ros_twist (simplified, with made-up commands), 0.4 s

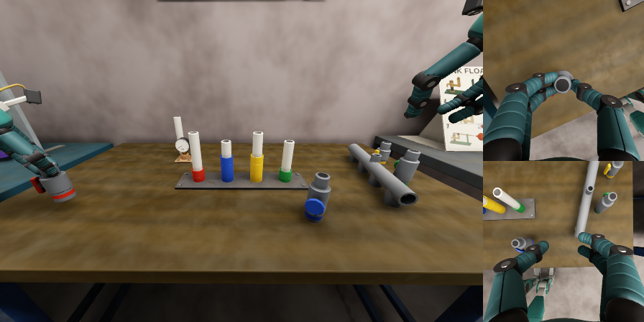R 469 -307 230, 43 1 -90, 1 -100 0, 44, tips 0 -31 145, 12 30 146, -12 30 147. L 494 399 113, 27 -16 -95, -49 -87 0, 17, tips 0 18 145, 12 -16 146, -12 -16 146. Base. Head 0 25. Camera 199 0 264, 91 0 -42, 0 -100 0

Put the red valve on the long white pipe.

right_twist: {linear: {x: 0.000, y: 0.000, z: 0.000}, angular: {x: 0.00, y: 0.00, z: 0.00}}
right_gripper: {position: 0.044}
right_thumb: {thumb_x: 0.000, thumb_y: 0.000, thumb_z: 0.000}
right_index: {index_x: 0.000, index_y: 0.000, index_z: 0.000}
right_middle: {middle_x: 0.000, middle_y: 0.000, middle_z: 0.000}
left_twist: {linear: {x: 0.070, y: -0.154, z: 0.094}, angular: {x: 0.00, y: 0.04, z: 0.69}}
left_gripper: {position: 0.002}
left_thumb: {thumb_x: 0.000, thumb_y: 0.000, thumb_z: 0.000}
left_index: {index_x: 0.000, index_y: 0.000, index_z: 0.000}
left_middle: {middle_x: 0.000, middle_y: 0.000, middle_z: 0.000}
cmd_vel: {linear: {x: 0.000, y: 0.000}, angular: {z: 0.000}}
head: {pan: 0.00, tilt: 0.00}
